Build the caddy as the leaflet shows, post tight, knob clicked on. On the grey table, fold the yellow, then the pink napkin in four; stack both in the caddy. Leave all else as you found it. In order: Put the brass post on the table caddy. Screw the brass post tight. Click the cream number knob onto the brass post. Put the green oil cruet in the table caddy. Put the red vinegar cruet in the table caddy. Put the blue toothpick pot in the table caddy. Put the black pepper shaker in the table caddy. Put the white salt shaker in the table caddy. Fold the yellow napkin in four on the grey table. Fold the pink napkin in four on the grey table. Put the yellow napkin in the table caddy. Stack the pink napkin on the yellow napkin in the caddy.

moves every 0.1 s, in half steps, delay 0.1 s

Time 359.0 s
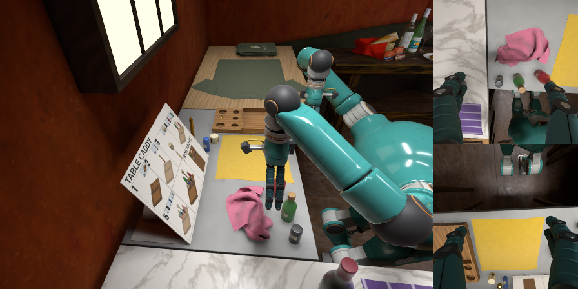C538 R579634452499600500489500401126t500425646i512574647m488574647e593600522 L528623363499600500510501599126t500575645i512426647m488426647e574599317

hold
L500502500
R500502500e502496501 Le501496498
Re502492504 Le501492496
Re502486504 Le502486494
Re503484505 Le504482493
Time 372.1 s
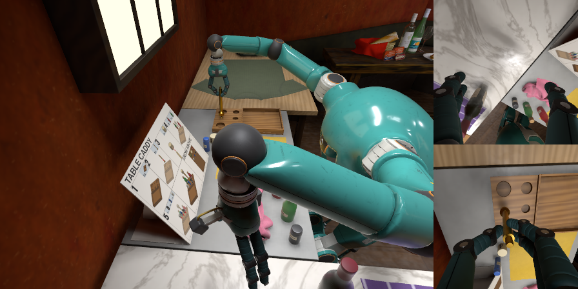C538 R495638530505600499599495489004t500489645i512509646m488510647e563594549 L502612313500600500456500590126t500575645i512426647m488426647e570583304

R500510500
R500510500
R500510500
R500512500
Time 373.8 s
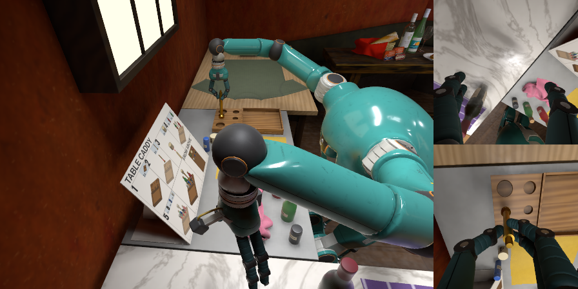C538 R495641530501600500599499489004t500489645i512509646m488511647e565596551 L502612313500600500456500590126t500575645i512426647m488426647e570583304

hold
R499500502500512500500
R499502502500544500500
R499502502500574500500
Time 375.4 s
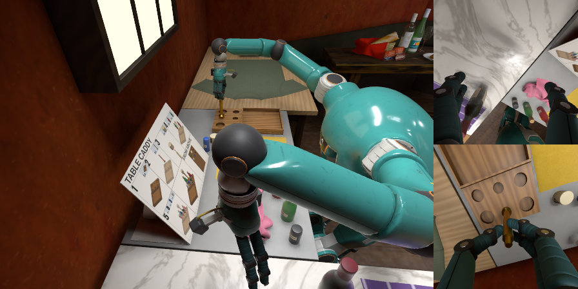C538 R497642530500600500454500411004t500489645i512509646m488510647e567596552 L502612313500600500456500590126t500575645i512426647m488426647e570583304

R500502500500590500500
R500502500500590500500
R500502500501588498500
R500500500501588498500
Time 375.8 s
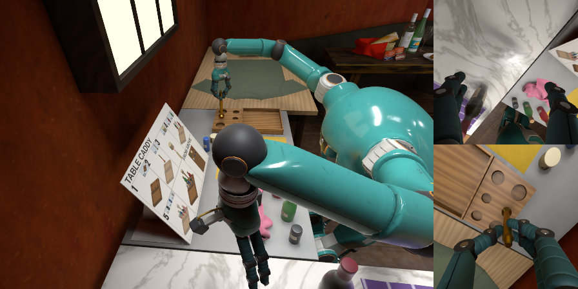C538 R497642530499600500409500458004t500489645i512509646m488510646e567596552 L502612313500600500456500590126t500575645i512426647m488426647e570583304

R500502500500590500500
R500502500500590500500
R500500500498588499500
R498502499500588497500
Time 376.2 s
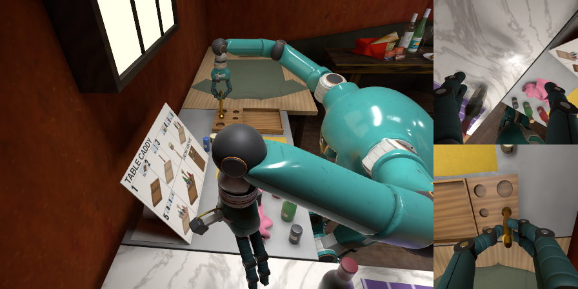C538 R497642529499600500403499523004t500489645i512509646m488510646e567597552 L502612313500600500456500590126t500575645i512426647m488426647e570583304

R498502499501588498500i500491497
R498502499500588500500
R498502499500588500500
R497502500500588500500
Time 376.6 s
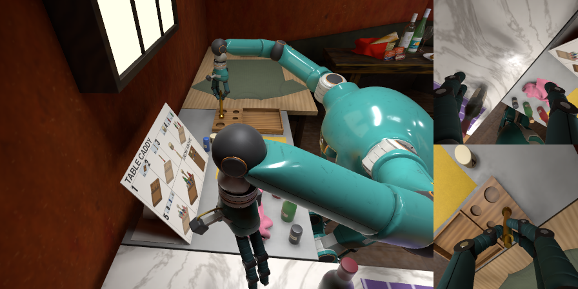C538 R497642529500600500437500578004t500489645i512509646m488510646e567597552 L502612313500600500456500590126t500575645i512426647m488426647e570583304

R497502500501588498500
R497502500500588497500
R497502500498588499500
R497502500500588500500
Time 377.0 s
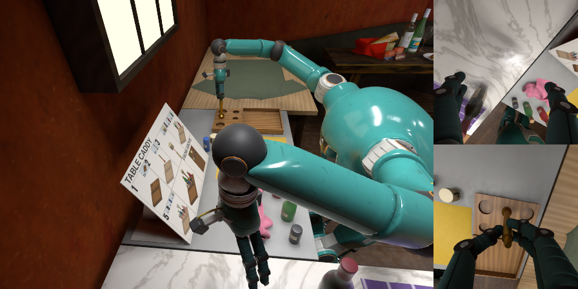C538 R496642529500600500498500600004t500489645i512509646m488510646e566597552 L502612313500600500456500590126t500575645i512426647m488426647e570583304

R497502500500588500500
R497500500500588500500
R497502503500588500500
R499502502500566500500
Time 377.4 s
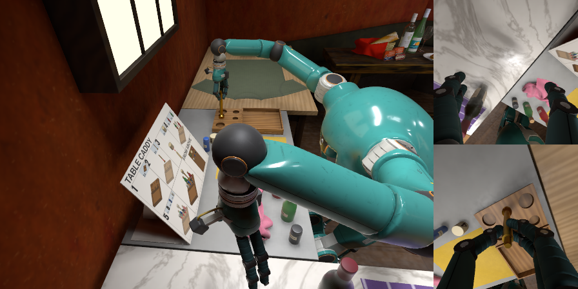C538 R496642529500600500559500580004t500489645i512509646m488510646e566597552 L502612313500600500456500590126t500575645i512426647m488426647e570583304

R497502500500530500500
hold
hold
R500500500500500500500
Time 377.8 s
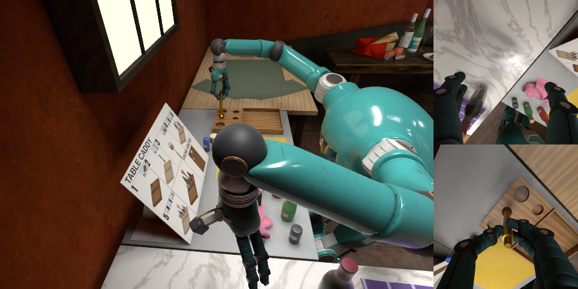C538 R496642529500600500581500559004t500489645i512509646m488510646e566597552 L502612313500600500456500590126t500575645i512426647m488426647e570583304

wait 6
R500500500
Rt500513494i500492497m500487494
Rt500506498i500497499m500494498
Rt500499500i500501500m500501500
Rt500498500i500502500m500502500
Rt500497500i500503500m500503500
Rt500497500i500504500m500504500
Rt500496500i500507500m500505500
Ri500506500
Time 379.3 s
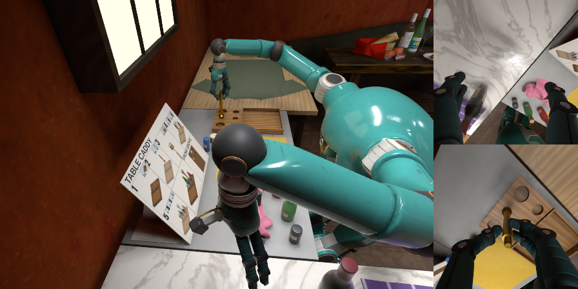C538 R496642529500600500580500559011t500485645i512512646m488514647e566597552 L502612313500600500456500590126t500575645i512426647m488426647e570583304

Ri500503500
hold
hold
R500500500500468500500
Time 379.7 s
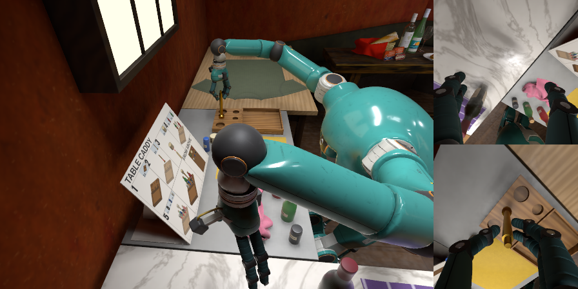C538 R496642529500600500580500559018t500482645i512517646m488517647e566597552 L502612313500600500456500590126t500575645i512426647m488426647e570583304

R501502498500422500500m500499500
R501502498500396500500
R501500498500390500500
R503500500500388500500e502502501
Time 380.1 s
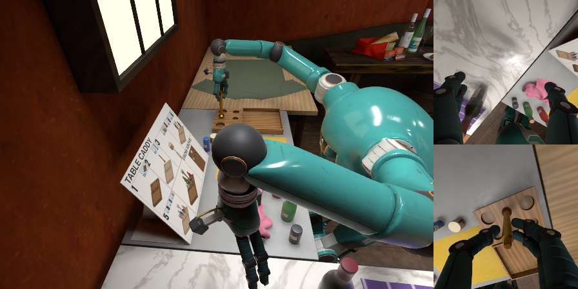C538 R496642529500600500535500594018t500482645i512517646m488517647e566598552 L502612313500600500456500590126t500575645i512426647m488426647e570583304

R503500500499388502500
R503500500499390502500
R504500501500390500500e506498502
R503500503500388500500
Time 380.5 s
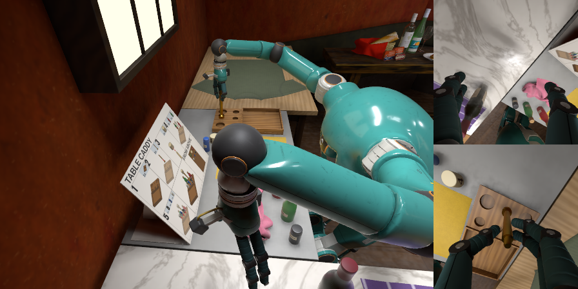C538 R497642529500600500455500589018t500482645i512517646m488517647e566599552 L502612313500600500456500590126t500575645i512426647m488426647e570583304

R500500503499388502500
R502502504500388500500
R502500504500390500500
R500500503500390500500e504498501
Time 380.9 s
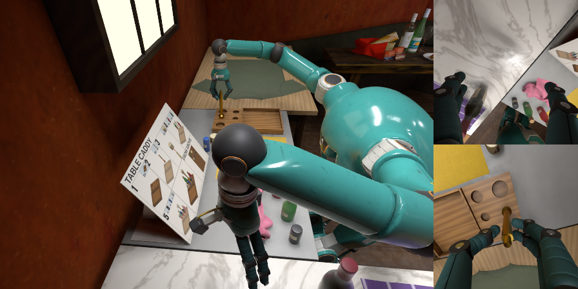C538 R497642530500600500403500526018t500482645i512517646m488517647e566600553 L502612313500600500456500590126t500575645i512426647m488426647e570583304

R500500503500388500500
R500498503499388502500
R497500503499388502500
R497502503500390500500
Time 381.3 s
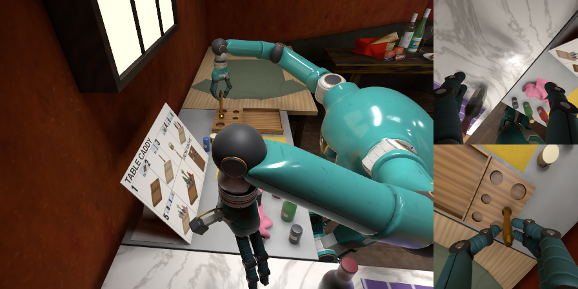C538 R497642530500600500416500446018t500482645i512517646m488517647e566600553 L502612313500600500456500590126t500575645i512426647m488426647e570583304

R497500500500390500500e497498497
R497500500500388500500
R496500502499388502500
R497500500499388502500
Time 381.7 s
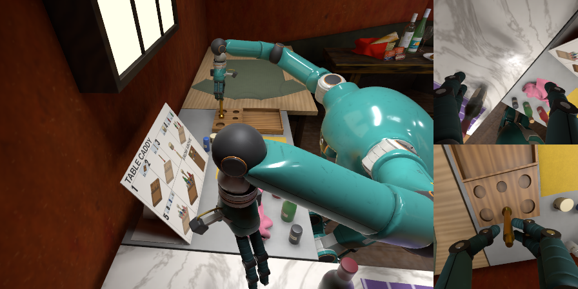C538 R496642530500600500483500401018t500482645i512517646m488517647e566600552 L502612313500600500456500590126t500575645i512426647m488426647e570583304

R497500500502390501500
R496500499502390501500e497498497
R497500497500388500500
R497500497499388502500
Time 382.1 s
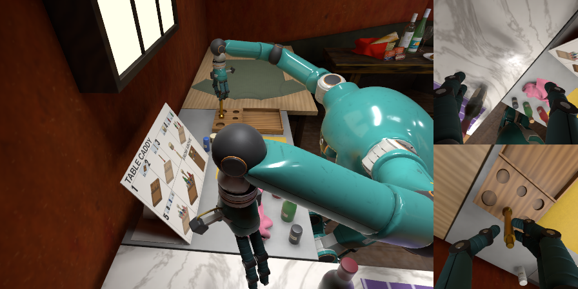C538 R496642530500600500561500421018t500482645i512517646m488517647e565601552 L502612313500600500456500590126t500575645i512426647m488426647e570583304

R500502497499388502500
R500500497500390500500
R500500497500390500500e497496497
R500500497500422500500
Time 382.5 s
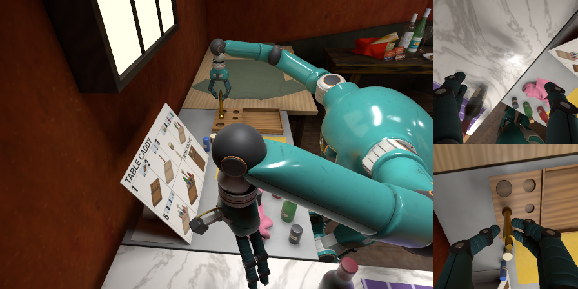C538 R495642530500600500600500502018t500482645i512517646m488517647e564602552 L502612313500600500456500590126t500575645i512426647m488426647e570583304

R501498498500466500500
R500500500
hold
Rt500501500i500499500m500498500
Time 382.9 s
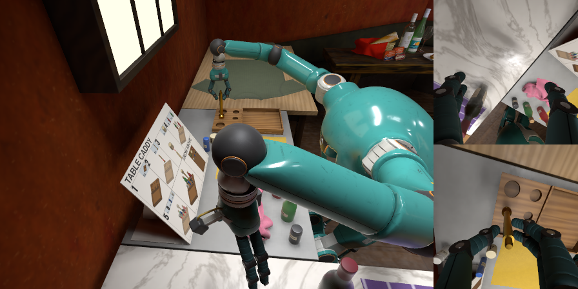C538 R495642530500600500599500517018t500482645i512517646m488517647e564602552 L502612313500600500456500590126t500575645i512426647m488426647e570583304

Rt500505500i500495500m500494500
hold
Rt500505500i500495500m500499499
Rt500505500i500495500m500500499
Rt500505500i500495500
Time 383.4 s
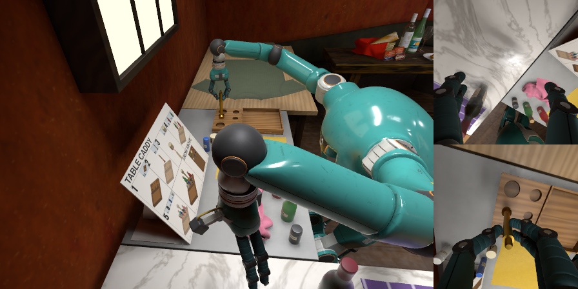C538 R495642530500600500599500517009t500487645i512513647m488514647e564602552 L502612313500600500456500590126t500575645i512426647m488426647e570583304

Rt500501499i500499499m500497499
Rt500506496i500495497m500492497
Rt500512493i500491495m500487495
Rt500515493i500489495m500486495
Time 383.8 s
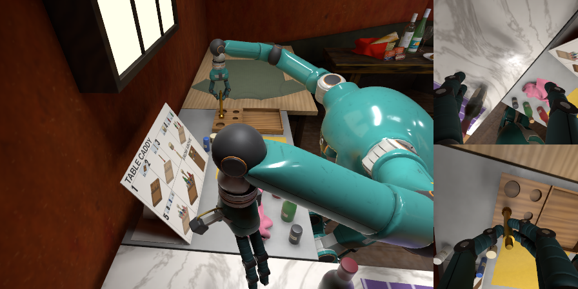C538 R495642530500600500599500517006t500489645i512510646m488514646e564602552 L502612313500600500456500590126t500575645i512426647m488426647e570583304

hold
R500498500500532500500i500492497
R500498503500578500500
R500498503500604500500
R502498501500610500500
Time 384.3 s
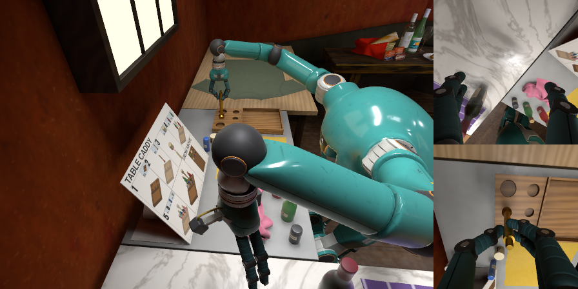C538 R495642530500600500599500490004t500490644i512509645m488513647e564602552 L502612313500600500456500590126t500575645i512426647m488426647e570583304

R502498501501610498500
R502498501501612498500e503492500
R502498501500612500500
R502498501502610501500
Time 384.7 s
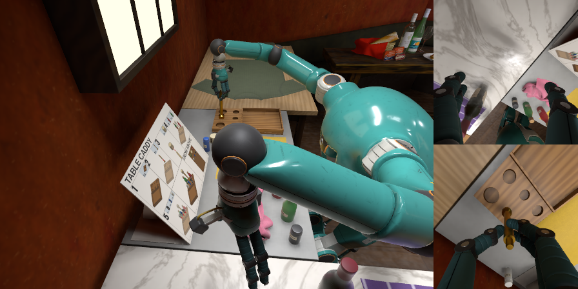C538 R496642530500600500560500420004t500490644i512509645m488513647e565601552 L502612313500600500456500590126t500575645i512426647m488426647e570583304

R502498501501610498500
R500498500500612500500
R500500500500612500500e504494501
R501498498500612500500
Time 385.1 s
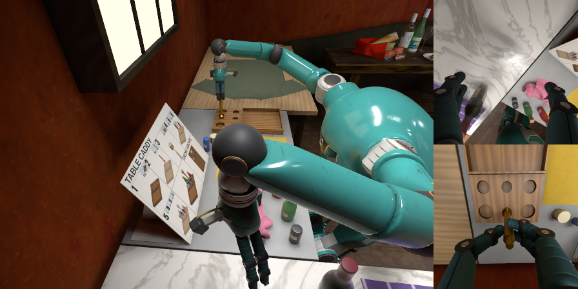C538 R497642530500600500482500402004t500490645i512509645m488513647e566601553 L502612313500600500456500590126t500575645i512426647m488426647e570583304

R501498498501612498500
R500500500501612498500
R500500500501610498500e501492498
R498498499500610500500
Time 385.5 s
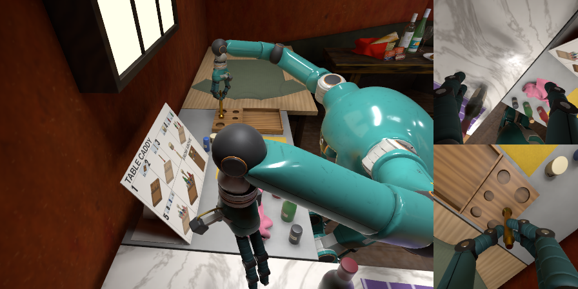C538 R497642530500600500415500447004t500490645i512509645m488513647e566601553 L502612313500600500456500590126t500575645i512426647m488426647e570583304

R498498499500612500500
R500500500501612498500
R498500499501612498500
R498498499501612498500e500490497
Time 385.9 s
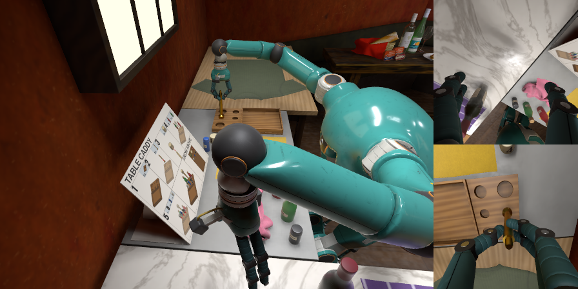C538 R497642529500600500404500527004t500490645i512509645m488513647e566600553 L502612313500600500456500590126t500575645i512426647m488426647e570583304

R499498502500612500500
R499500502500612500500
R500500500501610498500
R499500502501610498500i500493497m500486494
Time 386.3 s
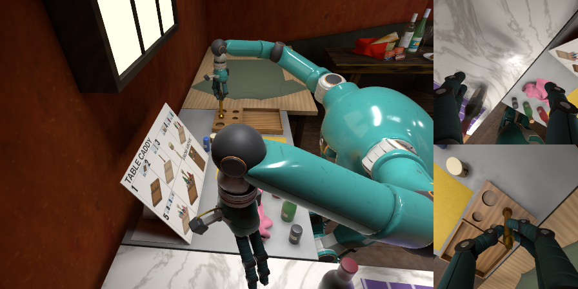C538 R496642529500600500455500589004t500490645i512509645m488513647e566599552 L502612313500600500456500590126t500575645i512426647m488426647e570583304

R499500502501612498500
R499498502500612500500e501492498
R499498502500612500500
R502498501500610500500
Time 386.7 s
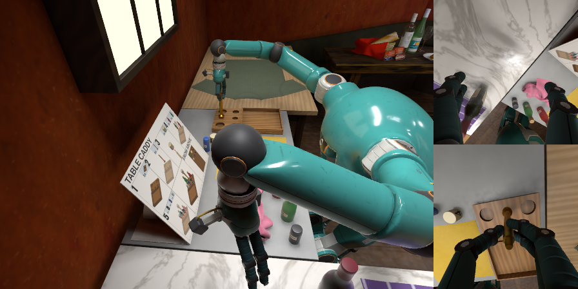C538 R495642529500600500535500594003t500490645i512509645m488513646e565598552 L502612313500600500456500590126t500575645i512426647m488426647e570583304

R502500501498578499500
R501500498498534499500
R501498498
hold
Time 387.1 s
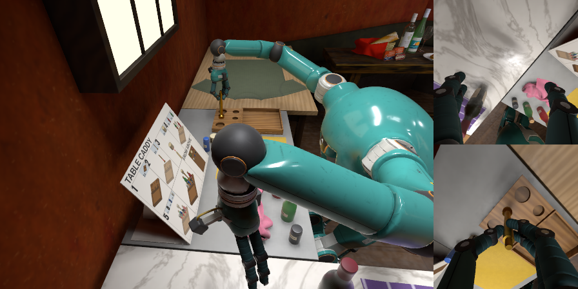C538 R495642529500600500580501560003t500490645i512508645m488513646e566598552 L502612313500600500456500590126t500575645i512426647m488426647e570583304

Rt500512494i500494498m500488495
Rt500506498i500497499m500494498
Rt500499500i500501500m500501500
Rt500498500i500502500m500502500
Rt500497500i500503500m500503500
Rt500497500i500504500m500503500
Ri500504500m500503500
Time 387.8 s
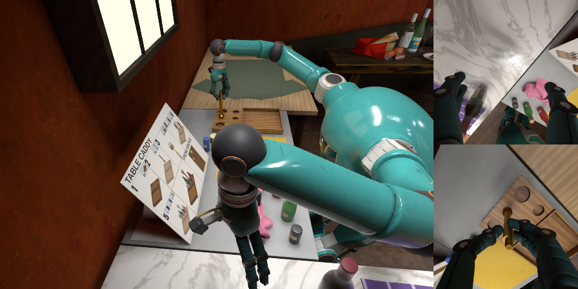C538 R495642529500600500580500560009t500487645i512511646m488516647e565598552 L502612313500600500456500590126t500575645i512426647m488426647e570583304

Ri500503500m500501500
Ri500502500
Rm500499500
R500502500500498500500
R501500498500466500500
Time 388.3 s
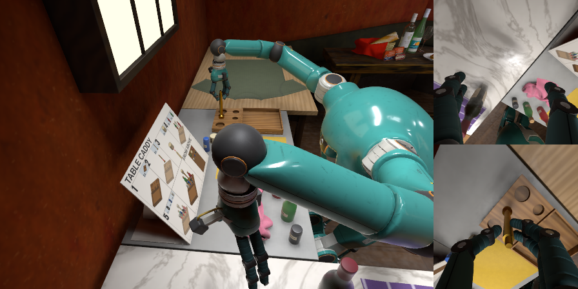C538 R495642529500600500579500561014t500485645i512515646m488517647e565598552 L502612313500600500456500590126t500575645i512426647m488426647e570583304

R501500498500422500500i500499500
R503500500502398501500e502500501
R503500500502390501500
R503500500500388500500
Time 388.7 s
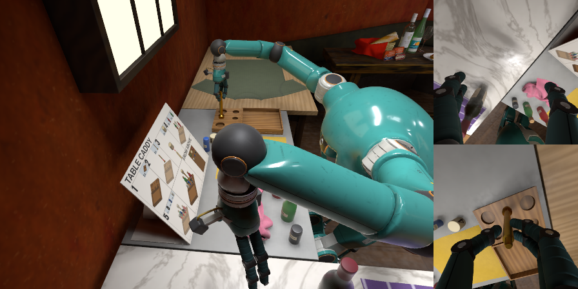C538 R496642529500600500534500594013t500485645i512514646m488517647e565598552 L502612313500600500456500590126t500575645i512426647m488426647e570583304

R503500500500390500500t500498500i500501500e502502501
R503500500499390502500
R504500501499388502500
R503500503500388500500t500499500i500502501e502502501
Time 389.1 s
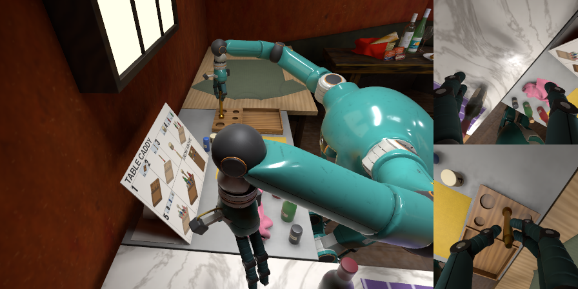C538 R497642529500600500444500583015t500483645i512515646m488517647e566599552 L502612313500600500456500590126t500575645i512426647m488426647e570583304

R502500504500390500500t500499500
R500500503500390500500
R500500503500388500500e500500500
R500500503500388500500
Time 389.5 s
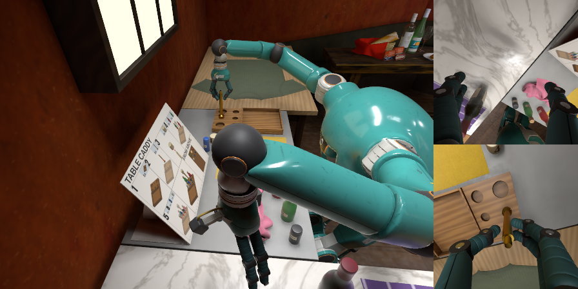C538 R497642530500600501403500525017t500482645i512516647m488517647e566600553 L502612313500600500456500590126t500575645i512426647m488426647e570583304

R500500503499390502500
R500502503499390502500
R499500504500388500500e498498499
R497500503500388500500
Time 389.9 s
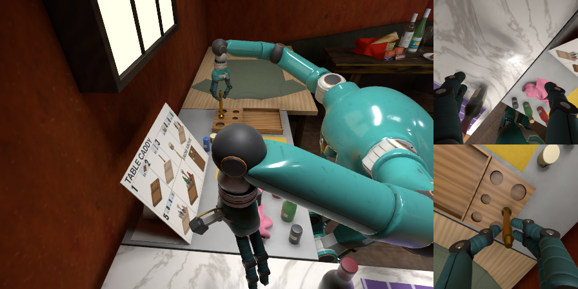C538 R497642530499600500416500445017t500482645i512516647m488517647e567600553 L502612313500600500456500590126t500575645i512426647m488426647e570583304

R497498500500390500500
R497500500500390500500
R496500502500388500500
R497500500499388502500e498498499
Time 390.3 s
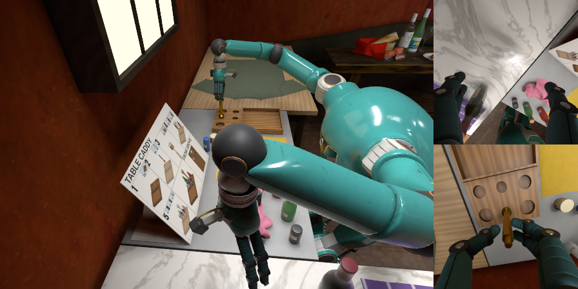C538 R496642530500600500484500401017t500482645i512516647m488517647e566601553 L502612313500600500456500590126t500575645i512426647m488426647e570583304

R497500500499390502500
R497500500500390503500
R497502497502388501500
R498500496500388500500
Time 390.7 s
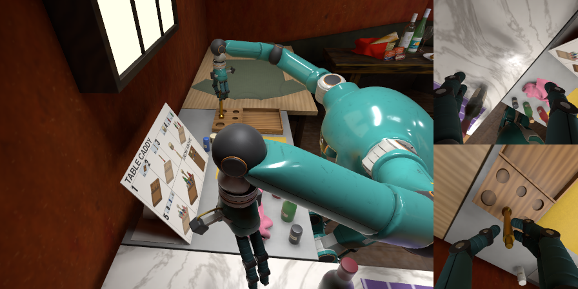C538 R496642530500600500562500421017t500482645i512516647m488517647e565601552 L502612313500600500456500590126t500575645i512426647m488426647e570583304

R498500496500390500500e497498497
R500500497500390500500
R500498497499390502500
R500500497499422502500
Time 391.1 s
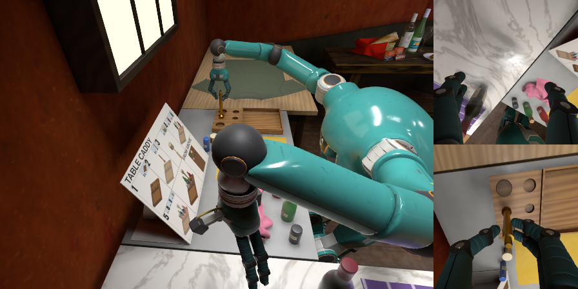C538 R495642530500600500600500502017t500482645i512516647m488517647e564602552 L502612313500600500456500590126t500575645i512426647m488426647e570583304

R500500500500466500500
R500500500
hold
Rt500501500i500498500m500498500
Rt500505500i500495500m500495500
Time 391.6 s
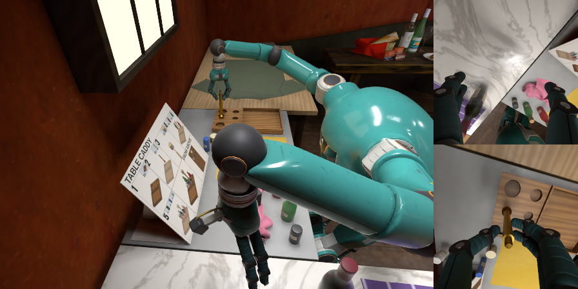C538 R495642529500600500598500517017t500482645i512516647m488517647e564603552 L502612313500600500456500590126t500575645i512426647m488426647e570583304

Ri500495500m500495500
Rt500505500i500495500m500495500
Rt500505500i500499500m500494500
Rt500501499i500498499m500498499
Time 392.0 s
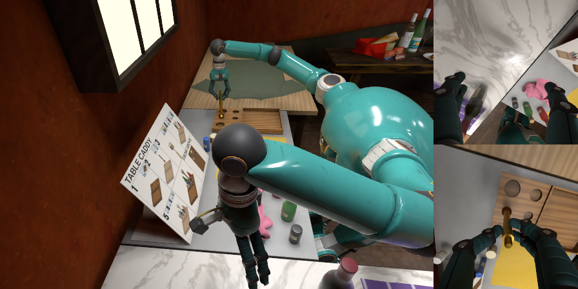C538 R495642529500600500599500517009t500487645i512513647m488513647e564603552 L502612313500600500456500590126t500575645i512426647m488426647e570583304

Rt500506497i500493497m500494497
Rt500511495i500489496m500491496
Ri500490496m500491496
R499500502500532500500
R500500503500578500500
R500500503500604500500e504490501
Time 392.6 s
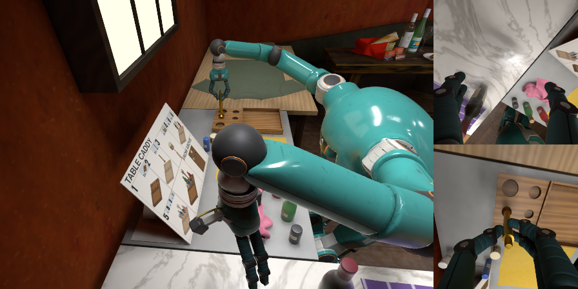C538 R495642530500600500600500500005t500489645i512511646m488511646e564603552 L502612313500600500456500590126t500575645i512426647m488426647e570583304

R500500503501610498500t500511495i500491496m500491496
R502500504501610498500t500513494i500489496m500489496
R503500503500612500500t500514493i500488495m500488495
R503500503500612500500
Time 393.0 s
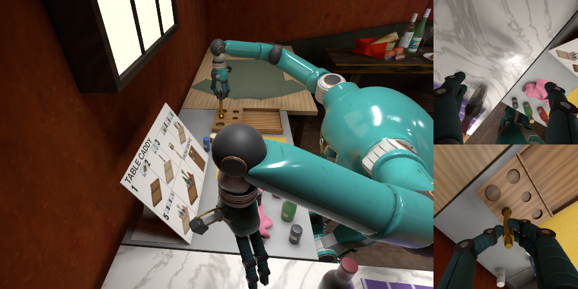C538 R496642530500600500560500420004t500489645i512511646m488510646e565602552 L502612313500600500456500590126t500575645i512426647m488426647e570583304

R503500503500612500500
R504500501501610498500e503490500
R503498500501610498500
R503498500500612500500
